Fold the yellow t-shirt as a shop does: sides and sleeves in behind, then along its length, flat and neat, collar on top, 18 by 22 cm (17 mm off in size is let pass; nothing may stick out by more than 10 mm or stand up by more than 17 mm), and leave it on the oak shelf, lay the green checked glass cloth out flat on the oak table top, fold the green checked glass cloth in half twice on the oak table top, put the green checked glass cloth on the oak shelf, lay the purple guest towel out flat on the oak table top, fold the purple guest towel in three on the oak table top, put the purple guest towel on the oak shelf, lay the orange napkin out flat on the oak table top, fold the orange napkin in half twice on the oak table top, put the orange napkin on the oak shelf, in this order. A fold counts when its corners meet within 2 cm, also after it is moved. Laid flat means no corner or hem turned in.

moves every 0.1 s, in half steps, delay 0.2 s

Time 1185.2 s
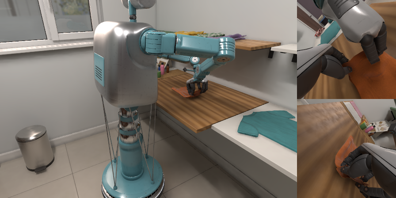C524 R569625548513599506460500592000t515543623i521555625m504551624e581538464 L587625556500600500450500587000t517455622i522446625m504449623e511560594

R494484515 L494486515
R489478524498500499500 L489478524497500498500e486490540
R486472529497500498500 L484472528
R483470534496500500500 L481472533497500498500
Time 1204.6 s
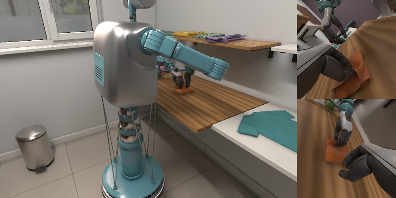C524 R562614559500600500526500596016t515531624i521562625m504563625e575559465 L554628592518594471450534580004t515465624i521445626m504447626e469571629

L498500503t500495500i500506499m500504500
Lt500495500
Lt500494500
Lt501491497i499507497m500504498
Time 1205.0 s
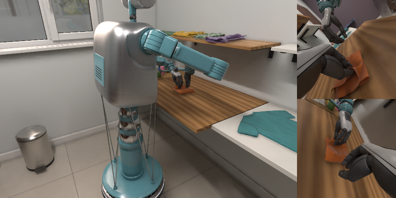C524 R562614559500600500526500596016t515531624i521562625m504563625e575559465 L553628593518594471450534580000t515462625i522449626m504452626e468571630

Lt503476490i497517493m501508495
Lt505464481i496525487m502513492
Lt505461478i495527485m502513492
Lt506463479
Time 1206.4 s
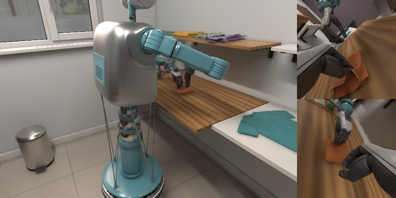C524 R562614559500600500526500597016t515531624i521562625m504563625e576558465 L553628592518594471450534580000t513458624i522453625m504454625e468571632

R512500455500504500500 L518500457500504500500 B505512513
R512500460500506500500 L516500460500504500500 B505511512
R509500465 L513500466500504500500 B504510510
R506500473 L511500473 B503508507
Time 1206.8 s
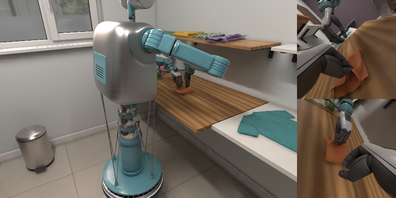C524 R562614559500600500526500597016t515531624i521562625m504563625e576557465 L553628593518594471450534580000t513458624i522453625m504454625e468572635

R504500481500502500500 L507500483501502498500 B502505505
L504500491
R502500497
hold
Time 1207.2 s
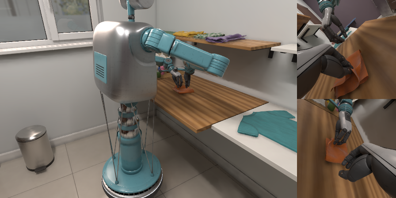C524 R562614559500600500526500597016t515531624i521562625m504563625e576556466 L553628593518594471450534579000t513458624i522453625m504454625e467573637

hold
hold
Rt502501500i500503501
Rt521507499i501519502m500510504
Rt543527488i503551495m499535505
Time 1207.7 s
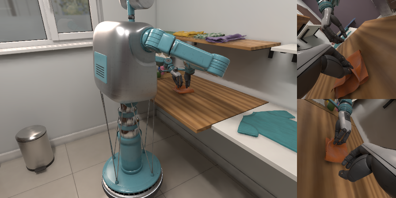C524 R562614559500600500526500597016t515531624i521562625m504563625e576555465 L553628593519594471450534580000t513458624i522453625m504454625e467573637

Rt547544472i505568479m500563496
Rt528555459i504559470m500571480
Rt500550459m501553474
Rt487532474m501524483
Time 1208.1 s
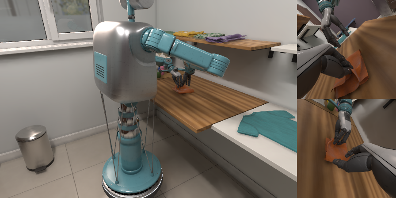C524 R562614559500600500526500597035t557554614i524610622m503598631e576555465 L553628593519594471450534580000t513458624i522453625m504454625e467573637

Rt490514489i500502498
Rt496498502i495483516m500486510
Rt496482511i490451529m499440518
Rt487467513i491422526m501405491
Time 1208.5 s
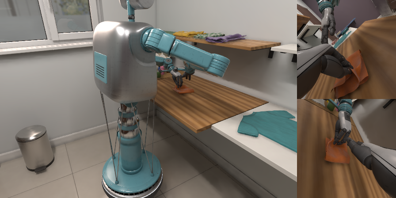C524 R562614559500600500526500597027t558602575i527642598m504648607e576555465 L553628593519594471450534580000t513458624i522453625m504454625e467573637

Rt475457505i496426511m502416457
Rt471460496i500452499m499456452
Rt479473494i500486497m500488472
Rt487485496i500497499m501499492
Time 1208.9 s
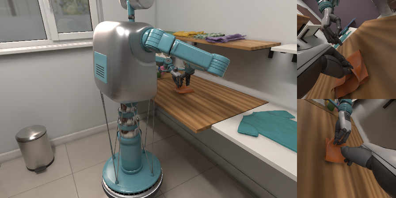C524 R562614559500600500526500597000t544574587i517567629m506556605e576555465 L553628593519594471450534580000t513458624i522453625m504454625e467573637

Rt494496498i500497499m501500496
R502500501t498498498
R504500505500496500500t499499498
R508500510500492500500 L498500499501500498500
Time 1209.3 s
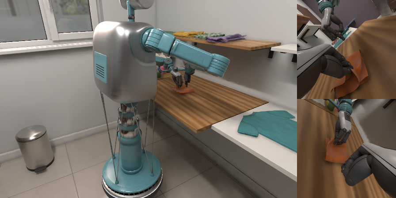C524 R562614559500600500526500597000t523545582i517550625m506544576e576555465 L553628593519594471450534580000t513458624i522453625m504454625e467573637

R516502519497484500500 L498498499503498495500
R522504528496478499500t499500499 L497500500505496493500
R529502535497474500500 L496500499506496492500
R533502537497470500500 L494500501506496492500
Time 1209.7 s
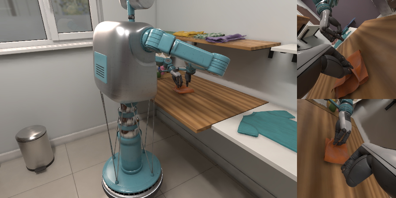C524 R564615561500600499520501598000t522544581i517547624m506544574e576554467 L553628593520594472450534580000t513458624i522453625m504454625e466573637

R534502538497470500500 L496498499504496491500
R532504542497470500500 L496498499504496491500
R529504542497470498500 L496498499506498492500
R521504544497472498500 L496498499506498492500
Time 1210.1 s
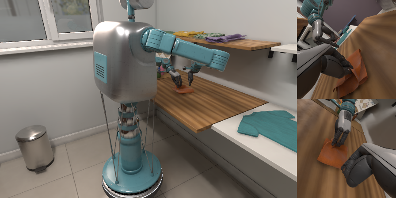C524 R571615569500600497499503600000t522544580i517547624m506544574e579551476 L552628593527593477450534580000t513457624i522453625m504454625e463573639

R506504548498476499500 L496500499505498493500
R494506554500482500500 L496500499502498497500
R483508559500484500500e491504565 L496498502502498497500
R478510560500486500500 L496498502
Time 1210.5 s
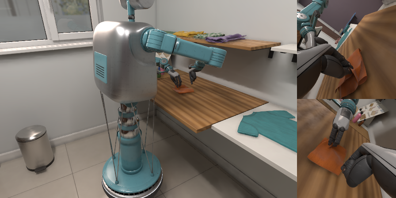C524 R575616578501600495479505598000t522544580i517547624m506544574e579551488 L552627593532593481451534580000t513457624i522453625m504454625e460573640

R477508562500488500500 L494498501501498496500
R476508559500488500500
R477510557501488498500 L497498500502500497500
R478512553501488498500 L497498500
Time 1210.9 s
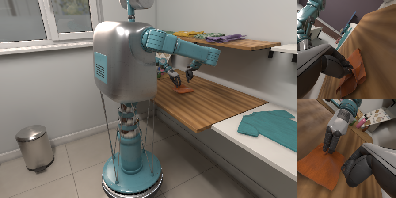C524 R571618591501600495469505595000t522544580i517547624m506544574e577552502 L551627593535592482450534580000t513457624i522453625m504454625e458573641

R479516544500490500500
R482518533 L497498500500498500500
R486522524
R486524517 L500500500
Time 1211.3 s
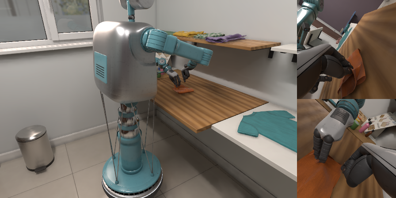C524 R566620602502600495461506592000t522544580i517547624m506544574e571555515 L550627593536592483451534580000t513457624i522453625m504454625e457573641

R488524511
R492520509
R494512505
R498506503
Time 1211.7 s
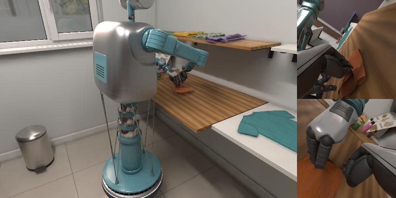C524 R563625607502600495460505592000t521544580i517547624m506544574e567558519 L550627593536592483450534580000t513457624i522453625m504454625e457573641

L500500500501500498500
hold
R500500500
hold
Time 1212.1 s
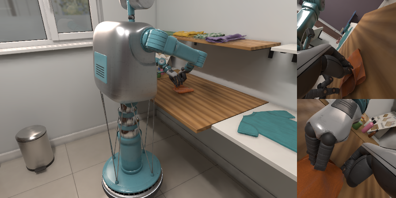C524 R562627607502600495460505592000t521544580i517547624m506544574e566559521 L550627593537592484450534580000t513457624i522453625m504454625e457573641

R500500500500498500500
R499502502
R498504503
R494506505
R494508505
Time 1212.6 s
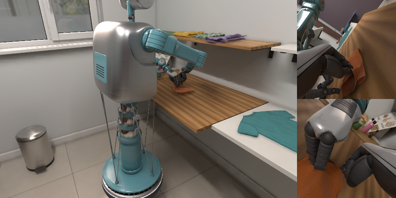C524 R562627608502600495459505591000t521544580i517547624m506544574e566559521 L550627593537592484450534580000t513457624i522453625m504454625e457573641

R497512505
R498512503
R499512502
R500512500
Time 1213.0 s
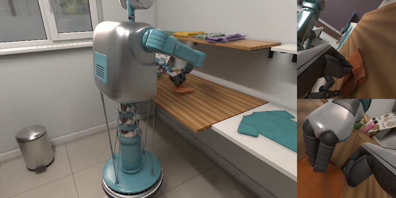C524 R561629609502600495459505591000t521544580i517547624m506544574e564560522 L550627593537592484450534580000t513457624i522453625m504454625e457573641

R501512498
R501510498
R500506500
R500504500
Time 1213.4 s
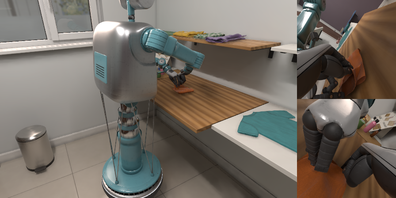C524 R561632609502600495459505591000t521544580i517547624m506544574e563561523 L550627593537592484450534580000t513457624i522453625m504454625e457573641

hold
hold
hold
hold
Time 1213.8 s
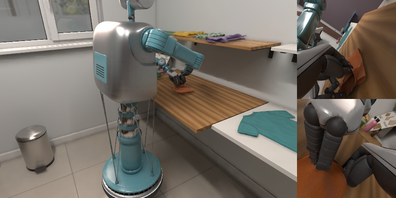C524 R561633608502600495459505591000t521544580i517547624m506544574e563562523 L550627593537592484450534580000t513457624i522453625m504454625e457573641

R503500500
R506500499
R506500499
R506500499
R506500499
R506500499
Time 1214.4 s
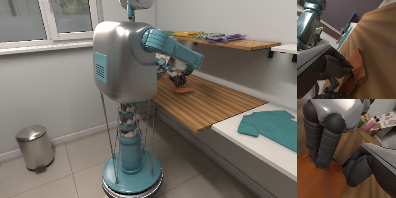C524 R562633608502600495459505591000t521544580i517547624m506544574e563562523 L550627593537592484450534580000t513457624i522453625m504454625e457573641

R506500499
R506500499
hold
R503500500
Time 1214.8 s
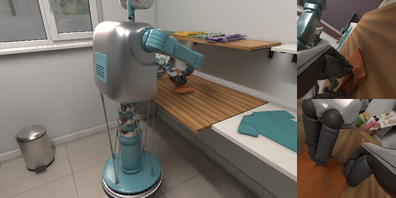C524 R564633608502600495459505591000t521544580i517547624m506544574e563562523 L550627593537592484450534580000t513457624i522453625m504454625e457573641

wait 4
R499498502
R496494502e504490501
R496492502
R496494502
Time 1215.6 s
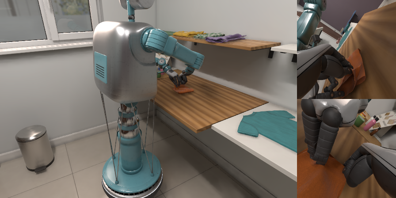C524 R564633608502600495459505591000t521544580i517547624m506544574e563562523 L550627593537592484450534580000t513457624i522453625m504454625e457573641

R494500501
R494506501
R497510500
R500508500
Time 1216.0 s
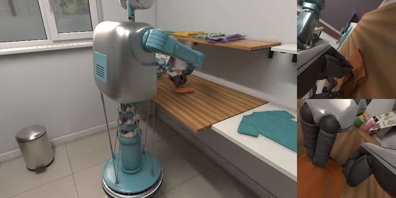C524 R563632609502600495459505591000t521544580i517547624m506544574e564560523 L550627593537592484450534580000t513457624i522453625m504454625e457573641

R500504500
hold
hold
hold
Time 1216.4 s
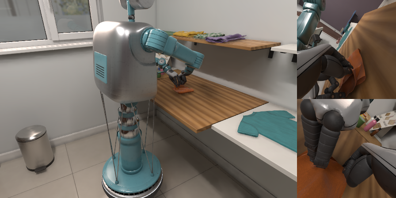C524 R563633609502600495459505591000t521544580i517547624m506544574e563561523 L550627593537592484450534580000t513457624i522453625m504454625e457573641

R503502500
R504502498i500502501
R505502496
R508502496i500503501
R508502496
R508502496
